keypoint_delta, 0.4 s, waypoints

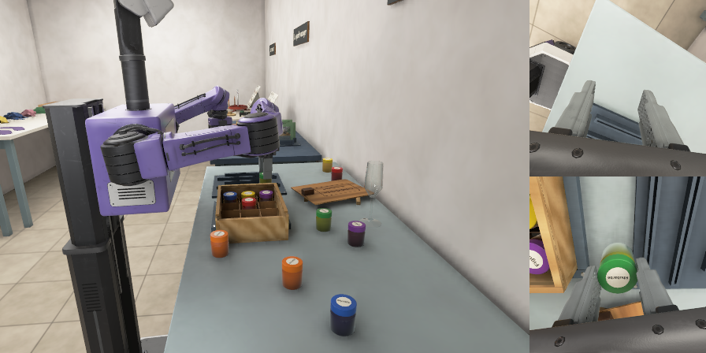R -2 349 1142, 0 100 0, -27 0 96, 43. L -194 326 1492, 1 100 0, 91 0 41, 51. Base. Camera 434, 0 30 95, 100 1 0

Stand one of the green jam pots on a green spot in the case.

R502435430496500504507500497 L500500500 B500500500
